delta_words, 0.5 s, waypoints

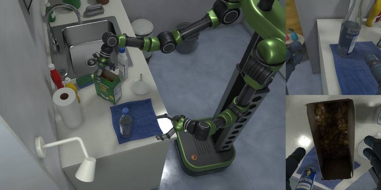R -202 1222 1009, 0 100 0, 55 0 83, 100, tips 0 -58 146, 12 59 148, -12 59 148. L 103 1262 676, -94 34 -3, -3 0 100, 107, tips 0 63 146, 12 -61 147, -12 -61 147. Camera 2462, 1 82 58, 100 -1 0

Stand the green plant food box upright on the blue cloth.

R down 58 tipaway 0 open 4t500496499i500500499m500500499 L right 0 close 1t500500500i500499500m500499500
